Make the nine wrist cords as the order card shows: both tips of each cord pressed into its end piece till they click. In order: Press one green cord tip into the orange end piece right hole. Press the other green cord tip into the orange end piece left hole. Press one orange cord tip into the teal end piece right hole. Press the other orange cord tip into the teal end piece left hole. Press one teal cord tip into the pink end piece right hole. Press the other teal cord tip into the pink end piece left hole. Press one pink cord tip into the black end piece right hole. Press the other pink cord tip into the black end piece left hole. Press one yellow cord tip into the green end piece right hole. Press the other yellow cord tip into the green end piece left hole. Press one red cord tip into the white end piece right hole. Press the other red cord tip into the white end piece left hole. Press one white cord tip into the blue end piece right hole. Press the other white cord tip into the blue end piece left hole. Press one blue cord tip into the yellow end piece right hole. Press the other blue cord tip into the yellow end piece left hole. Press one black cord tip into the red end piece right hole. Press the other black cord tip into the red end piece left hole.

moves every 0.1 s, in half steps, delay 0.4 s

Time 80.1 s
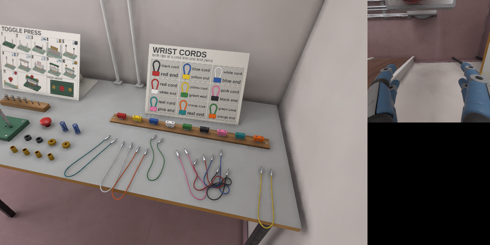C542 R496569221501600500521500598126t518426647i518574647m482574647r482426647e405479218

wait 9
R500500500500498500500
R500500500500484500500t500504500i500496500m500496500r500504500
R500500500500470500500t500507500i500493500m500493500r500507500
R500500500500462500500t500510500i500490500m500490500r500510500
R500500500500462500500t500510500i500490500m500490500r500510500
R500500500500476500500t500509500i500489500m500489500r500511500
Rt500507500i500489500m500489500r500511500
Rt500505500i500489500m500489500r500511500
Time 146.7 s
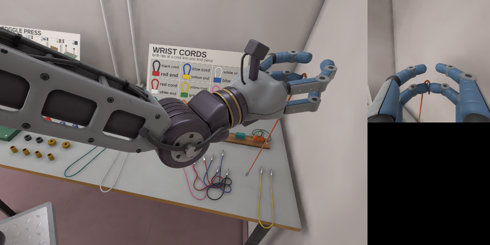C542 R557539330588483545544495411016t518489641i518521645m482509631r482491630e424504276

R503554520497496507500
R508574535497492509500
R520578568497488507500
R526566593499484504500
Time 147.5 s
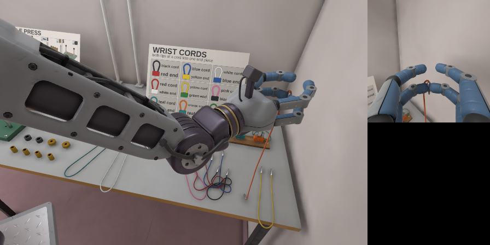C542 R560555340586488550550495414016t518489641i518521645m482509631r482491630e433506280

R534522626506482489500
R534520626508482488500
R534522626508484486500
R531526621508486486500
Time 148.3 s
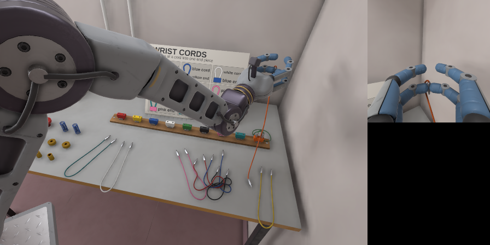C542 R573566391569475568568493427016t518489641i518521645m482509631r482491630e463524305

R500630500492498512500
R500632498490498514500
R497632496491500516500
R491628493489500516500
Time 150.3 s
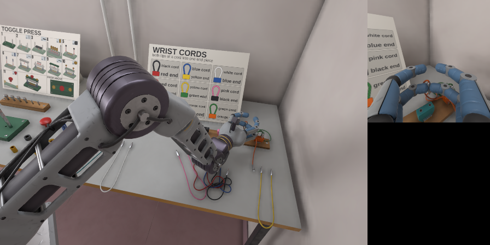C542 R569628398568500574574500432016t518489641i518521645m482509631r482491630e482550321

R498522498502500500500
R500518500
R500518500
R500516500
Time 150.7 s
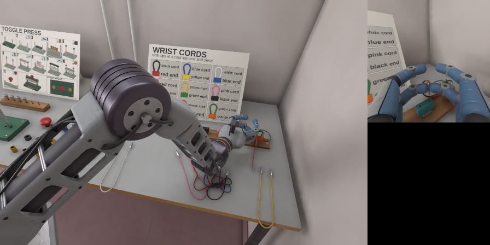C542 R568631397568500574574500432016t518489641i518521645m482509631r482491630e483552321

R500514500
R500508500
R500506498
hold
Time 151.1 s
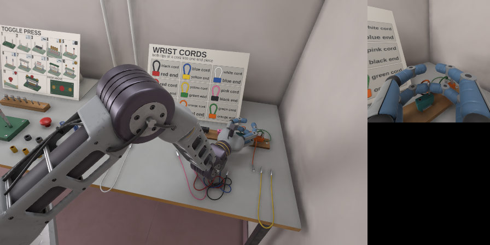C542 R568635397568500574574500432016t518489641i518521645m482509631r482491630e484555322

hold
R500512498
R500522498
R500526498
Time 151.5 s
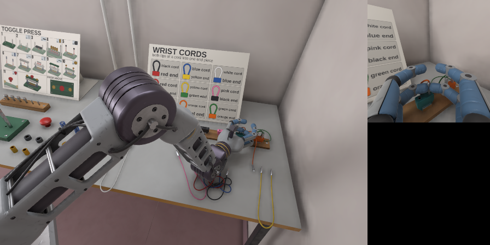C542 R568635397568499574574500432016t518489641i518521645m482509631r482491631e485556323

R500528498
R500524500
hold
hold
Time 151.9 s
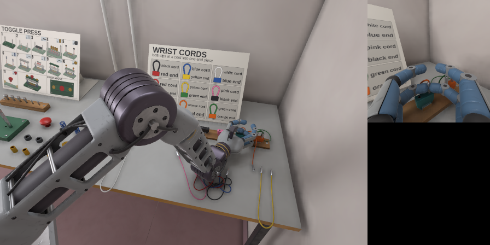C542 R569636397568498574574500432016t518489641i518521645m482508631r482491631e485557323

R500508498t500501499i500503502m500474480r500526480
R500500498t500501500i500501501m500487493r500513493
R500498498t500499500i500499500m500499500r500501500
Ri500499500m500501500r500499500
Rt500498500
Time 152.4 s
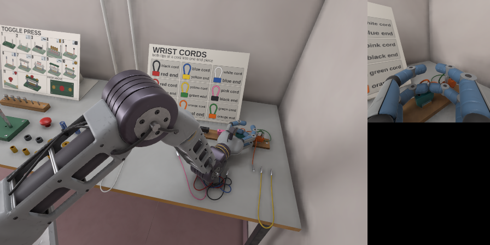C542 R569637397568499574574500432016t518489641i518521645m482508631r482491631e486558323

R500500500t500498500i500501501
R498498498t500498499i500505501m500503500r500498500
R495498495t500495497i500511502m500508500r500493500
R488494488t500496493i500518501m500508499r500492499
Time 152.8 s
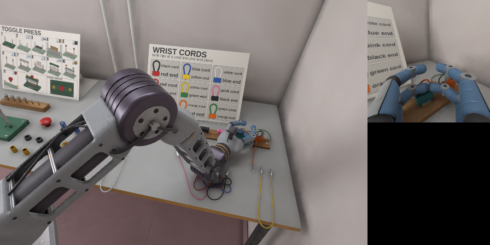C542 R568637397568500574574500432017t518488641i518522645m482509631r482491631e486557323

R480494479t500496493i500518501
R480490479t500498494i500514500m500502500r500497500
R485490482498502502500i500509499
R485484482t500500498i500504499
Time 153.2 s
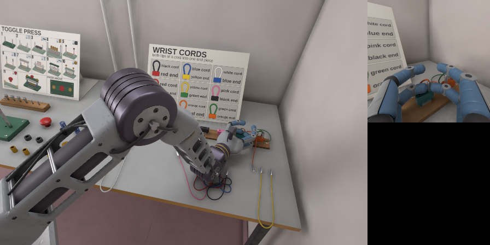C542 R568637397568500574574500432024t518486640i518526647m482512631r482488631e485556323

R482478479496502503500i500501499
R486470478492502503500r500501500
R491464481484504503500i500498500
R498460486468504505500i500498499
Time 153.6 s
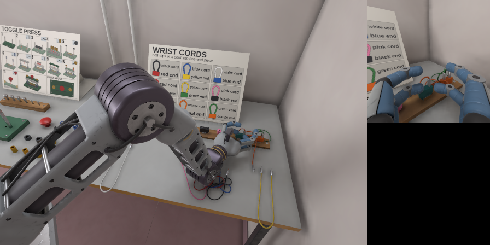C542 R564635393568500573573500432046t518482632i518544648m482517631r482482631e484553321

R500456490457504507500i500497498
R501454492451504508500i500497497
R503456493449502511500i500497496
R505454495451502510500i500498496
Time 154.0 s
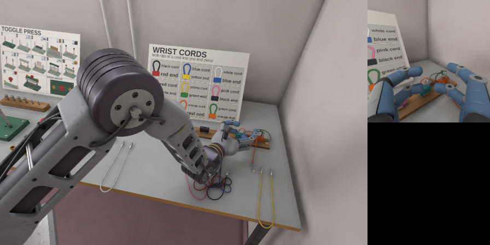C542 R562630389569505572572498431046t518482631i518545647m482517631r482483631e479545318

R505454493453500510500i500498496
R505458491453496510500i500498496
R507458485453494510500i500498496
R507462481458498517500i500498496
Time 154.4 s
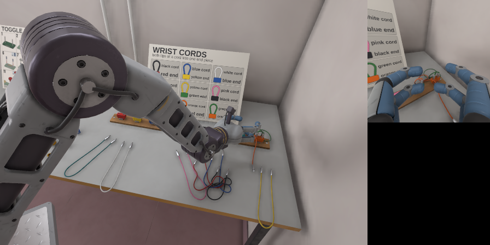C542 R562622387570531564571480432042t518482631i518541644m482517631r482483631e468531312

R504466477462504527500i500498496
R503476469460500527500i500497496
R502486465458492526500i500497497
R501496461458490529500i500497497
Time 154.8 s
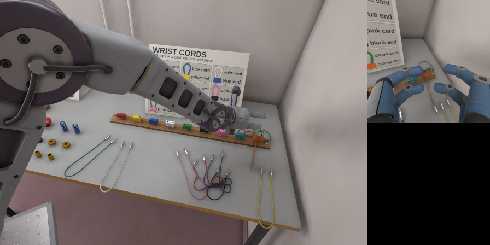C542 R563614384567554551574463443039t518482631i518538639m482517631r482483631e460524308

R499502462459490533500i500497497
R499506462461490535500
R500510464464488537500i500498498
R500510464468488540500i500498499
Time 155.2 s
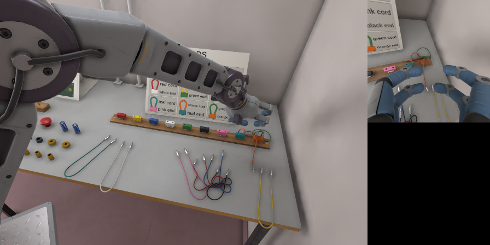C542 R564609378555576534581462455036t518482631i518534634m482517631r482483631e459523307

R500512464471488542500i500497500
R500512465474488539500i500497500
R501512471479488534500i500497500
R501508480486492525500i500497500
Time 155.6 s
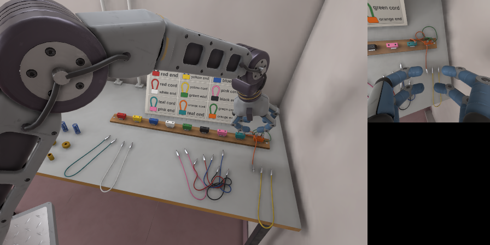C542 R563610370533593514591472471032t518482631i518531631m482517631r482483631e466529310

R500506486491496518500i500497500
R499504494495498509500i500496500
hold
Ri500497500
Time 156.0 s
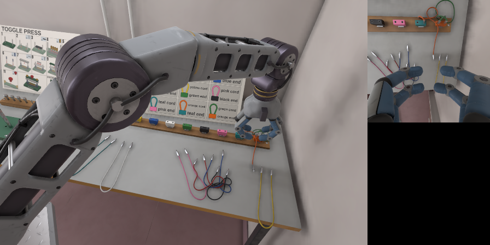C542 R562613363507600499598493482030t518482631i518528631m482517631r482483631e478540314

R500500500i500497500
Ri500497500
Ri500497500
Ri500497500
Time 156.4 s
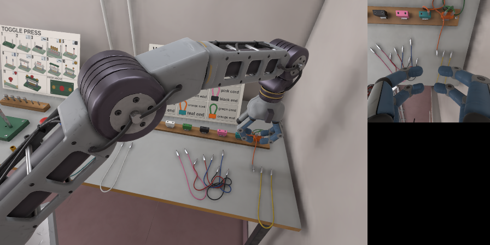C542 R562613361499600495599500485026t518482631i518524631m482517631r482483631e482545315

Ri500497500
Ri500497500
R502508502
R507520505
R514544512500502500500
R523572518502504498500
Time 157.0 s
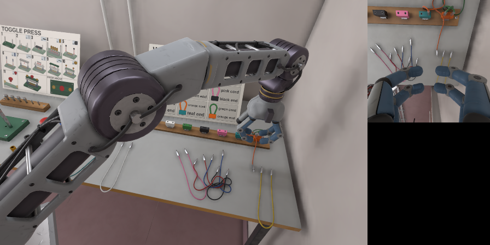C542 R562613361499600495599500484021t518482631i518519631m482517631r482483631e482545315

R530592521501504496500
R532600521502504498500
R530600521
R528602520500502500500
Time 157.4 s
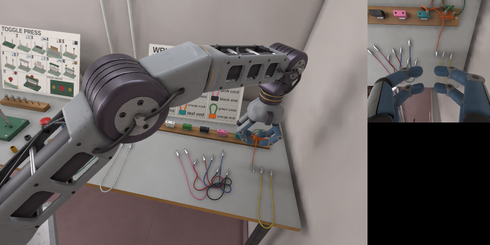C542 R563617362499600495599500484019t518482631i518518631m482517631r482483631e483548316

R519586515500502500500
R509564507498502502500
R502538502
R500532500
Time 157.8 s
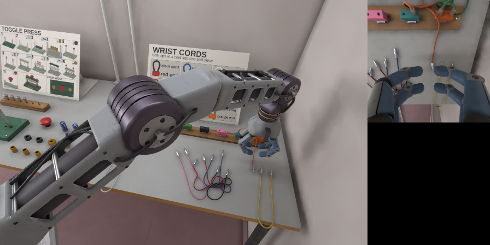C542 R569637366500600496598499481019t518482631i518517631m482517631r482483631e490560320

R500522500
R500516500
R496508501
R486506502
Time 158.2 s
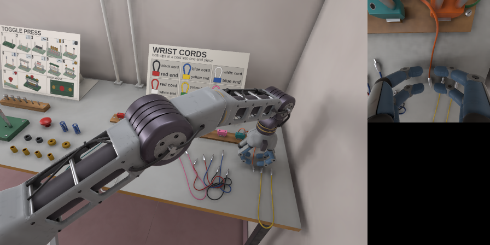C542 R572651368499600495598500480019t518482631i518517631m482517631r482483631e494571323

R480506503
R478504502
R478504502m500501500
R474504504
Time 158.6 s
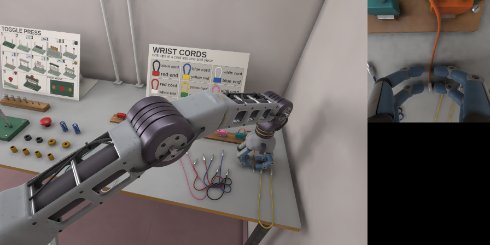C542 R572654368499600495598500480019t518482631i518517631m482517630r482483631e494571323

R480504503
R488504502t500499500
R500504500
R506502499
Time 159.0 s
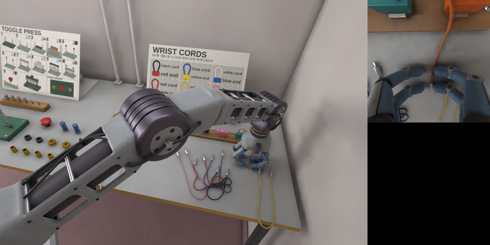C542 R568654369499600495598500480018t518483631i518517630m482517631r482483631e491567323

R510504498t500499501
R506508499
Ri500501502
R500508500
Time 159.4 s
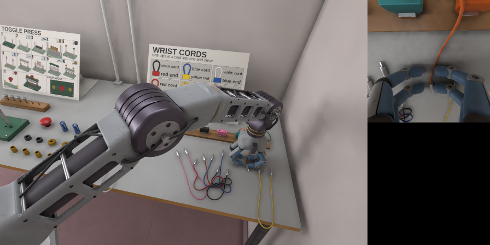C542 R565654369499600495598500480018t518483630i518517630m482518631r482483631e490564323

Ri500502502
Rt500500502
hold
Rt500501501i500500502m500498500r500502500
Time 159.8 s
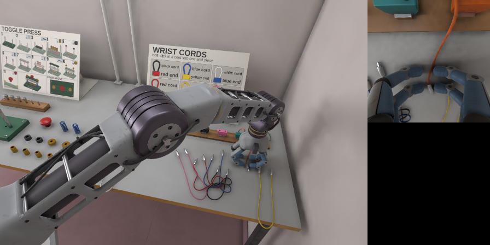C542 R567654369499600495598500480017t518482630i518516630m482518631r482483631e491566323

Rt500504501i500496501m500495500r500505500
Rr500505500
Rt500504501i500496501m500495500r500505500
Rt500503501i500496501m500495500r500505500
Rt500503501i500496501m500495500r500505500
Ri500496501m500495500r500505500
Rt500503501i500496501m500500499r500500499
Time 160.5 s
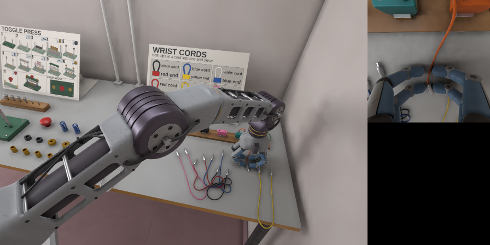C542 R567654369499600496598500480011t518486630i518513630m482514631r482486631e491566323

Rt500503500i500496500m500500499r500500499
Rt500504500i500496500
Rt500503501i500496501
Rt500503501i500496501
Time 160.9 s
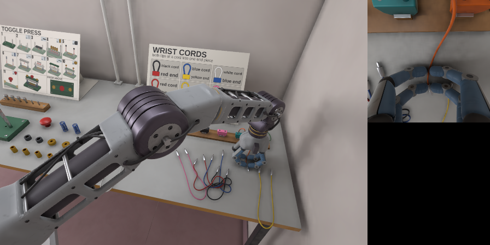C542 R567654369499600496598500480003t518490630i518509630m482510631r482491631e491566323

Rt500504501
Rt500501499i500497499m500497499r500503499
Rt500503497i500494496m500493497r500507497
Rt500504497i500493496
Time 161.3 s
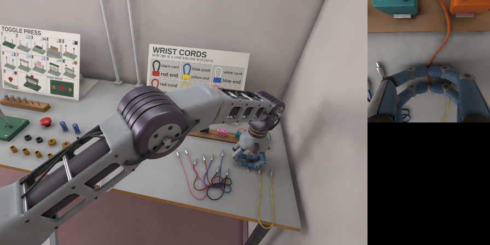C542 R567654369499600495598500480000t518492630i518506630m482511631r482490631e491566323

hold
R498504498r500507497
R498500498
R498494498
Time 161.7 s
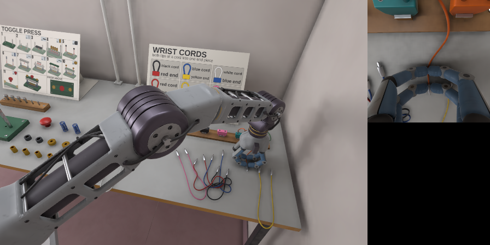C542 R567654369499600496598500480000t518492631i518506631m482510630r482491630e491566323

R500490500
R500490500i500493496m500493496
hold
hold
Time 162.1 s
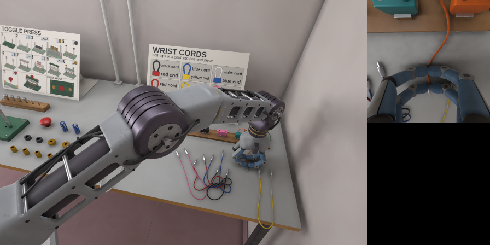C542 R567654369499600495598500480000t518492631i518506631m482510631r482491630e491566323

hold
R500492502t500506496i500490494m500490495r500509495
R500482500t500510493i500486490m500485491r500514491
R500474500i500485490r500515490
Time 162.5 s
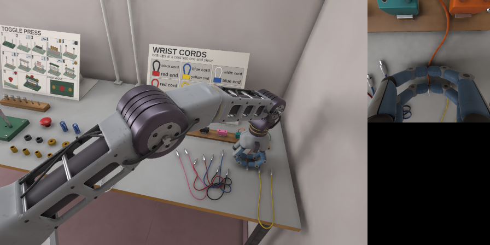C542 R567653369499600495598500480000t518492631i518505631m482510631r482491631e491565323

R500470500t500511493m500484490r500516490
R500468500t500511492i500484488m500483489r500517489
R500466500i500483488m500482488
R500466500t500512492m500481488r500518488
R500466500t500513491i500481487m500481487r500519487
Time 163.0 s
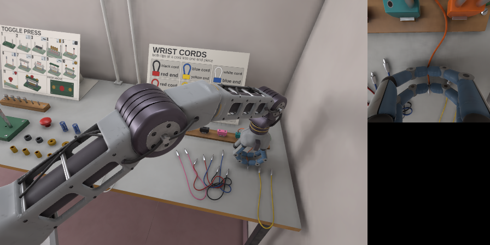C542 R567650369499600495598500480000t518493631i518505631m482510631r482491631e490564323

R500466500i500481486m500480487
R500466500t500514490i500480485m500479486r500521486
R500466500i500479484m500478485r500521485
R500468500t500515489m500478484r500522484
